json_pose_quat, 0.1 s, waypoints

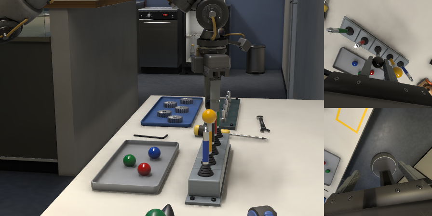R 456 19 272, 0 0 -100, 0 -100 0, 110. L 534 590 165, 0 1 -100, 91 -41 0, 31. Camera 1467 -195 456, -80 55 -24, 57 82 -1
{"right": {"position": [0.456, 0.019, 0.272], "rotation": [0.000, 1.000, 0.000, 0.000], "gripper": 0.110}, "left": {"position": [0.534, 0.590, 0.165], "rotation": [0.003, -0.839, -0.545, -0.004], "gripper": 0.031}}

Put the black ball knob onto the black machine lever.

{"left": {"position": [0.534, 0.591, 0.164], "rotation": [0.003, -0.808, -0.589, -0.003], "gripper": 0.021}}
